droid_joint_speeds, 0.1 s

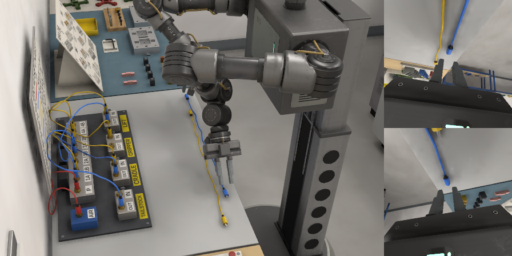R joints 93 12 -146 140 -76 -22 -53, 294 -355 52, 0 -51 -86, 100 -1 0, 21. L joints 93 -19 -138 124 -75 7 -44, 296 202 53, 0 66 -75, -100 1 0, 21. Torso joints 755. Base. Camera 686 1341 1135, -19 -78 -59, -97 23 1

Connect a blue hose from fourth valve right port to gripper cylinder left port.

[-0.20, 0.02, -0.03, -0.23, 0.01, -0.12, -0.11, 0.80, -0.21, -0.02, -0.15, -0.22, 0.01, -0.12, -0.09, 0.80, 0.001, 0.000, 0.000, 0.00]
